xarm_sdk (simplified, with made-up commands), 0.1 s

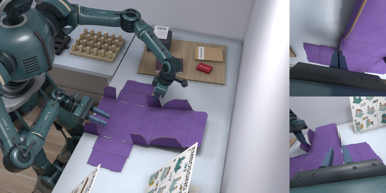R 412 -22 105, 94 15 -30, 16 -99 0, 28. L 531 215 68, -27 -5 -96, 17 -99 0, 2. Base. Camera 942 -793 1170, -30 64 -71, 90 44 2
right.set_servo_cartesian([412.5, -22.2, 105.1, -180.0, -72.5, 9.2])
right.set_gripper_position(216)
left.set_servo_cartesian([531.4, 215.0, 68.1, 179.7, 16.0, 9.4])
left.set_gripper_position(17)
base.move(0.0, 0.0, 0.0)

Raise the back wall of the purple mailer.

right.set_servo_cartesian([398.7, -27.8, 100.9, -177.5, -78.5, 6.8])
left.set_servo_cartesian([539.9, 219.1, 71.5, 179.7, 5.7, 9.4])
left.set_gripper_position(0)
